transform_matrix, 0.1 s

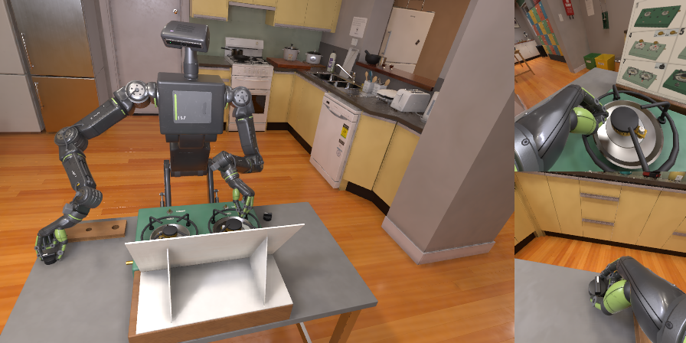R 522 -490 14, 50 -6 -86, -15 -99 -1, 15, tips 16 27 124, 17 71 125, 6 44 66, -10 40 59, -21 40 54. L 515 146 118, 49 -14 -86, -54 -82 -18, 0, tips 16 -46 122, 24 -51 125, 5 -43 120, -11 -44 56, -22 -42 50. Camera 1334 -94 799, -82 28 -50, 26 96 11
right matrix: 0.852 -0.148 0.503 0.522 -0.134 -0.989 -0.063 -0.490 0.507 -0.014 -0.862 0.014; gripper: 0.015; thumb: 0.016 0.027 0.124; index: 0.017 0.071 0.125; middle: 0.006 0.044 0.066; ring: -0.010 0.040 0.059; little: -0.021 0.040 0.054
left matrix: 0.680 -0.544 0.492 0.515 -0.557 -0.819 -0.135 0.146 0.476 -0.182 -0.860 0.118; gripper: 0.000; thumb: 0.016 -0.046 0.122; index: 0.024 -0.051 0.125; middle: 0.005 -0.043 0.120; ring: -0.011 -0.044 0.056; little: -0.022 -0.042 0.050

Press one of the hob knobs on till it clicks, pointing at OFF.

right matrix: 0.853 -0.147 0.501 0.522 -0.134 -0.989 -0.063 -0.490 0.505 -0.013 -0.863 0.013; gripper: 0.000; thumb: 0.018 0.056 0.113; index: 0.020 0.040 0.114; middle: 0.006 0.044 0.063; ring: -0.010 0.041 0.057; little: -0.021 0.041 0.052
left matrix: 0.679 -0.543 0.493 0.514 -0.554 -0.820 -0.141 0.145 0.481 -0.178 -0.858 0.118; thumb: 0.022 -0.077 0.104; index: 0.017 -0.027 0.112; middle: 0.005 -0.035 0.115
